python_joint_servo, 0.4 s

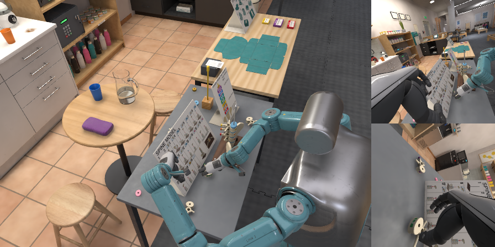R joints 76 9 -90 99 22 -74 32, 516 59 796, 38 -27 -88, 58 82 -1, 60, tips 15 9 124, 24 84 125, 6 84 125. L joints 106 72 -65 90 125 -81 -2, 488 312 1119, -21 -43 -88, -81 57 -9, 30, tips 16 -16 107, 16 -78 107, 6 -43 74. Torso joints 222. Base. Camera 71 774 1988, 45 -54 -71, -79 -61 -4
right.servo_j([1.331, 0.156, -1.570, 1.720, 0.386, -1.289, 0.553])
right.gripper.move(0.060)
right.move_thumb(0.015, 0.009, 0.124)
right.move_index(0.024, 0.084, 0.125)
right.move_middle(0.006, 0.084, 0.125)
left.servo_j([1.847, 1.251, -1.138, 1.572, 2.182, -1.414, -0.026])
left.gripper.move(0.030)
left.move_thumb(0.016, -0.016, 0.107)
left.move_index(0.016, -0.078, 0.107)
left.move_middle(0.006, -0.043, 0.074)
torso.move(0.222)
base.move(0.000, 0.000, 0.000)

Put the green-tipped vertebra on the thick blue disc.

right.servo_j([1.302, 0.152, -1.579, 1.676, 0.349, -1.255, 0.567])
right.gripper.move(0.059)
left.servo_j([1.846, 1.252, -1.138, 1.572, 2.183, -1.413, -0.027])
left.move_thumb(0.015, -0.015, 0.108)
left.move_middle(0.006, -0.043, 0.073)
